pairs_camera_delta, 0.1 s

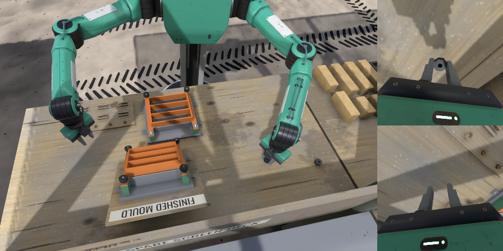R -416 55 950, -1 54 84, 56 -70 45, 31. L 335 143 983, -1 54 84, 61 67 -42, 27. Base. Camera 953, 1 -54 -84

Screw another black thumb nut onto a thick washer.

R: position x=+0 y=+0 z=+0 rotation rx=-0.1 ry=+0.0 rz=+0.0 | L: position x=-44 y=-27 z=+2 rotation rx=+0.2 ry=-9.8 rz=-14.5 grip=-27 | base forward=+0 left=+0 turn_left=+0.0
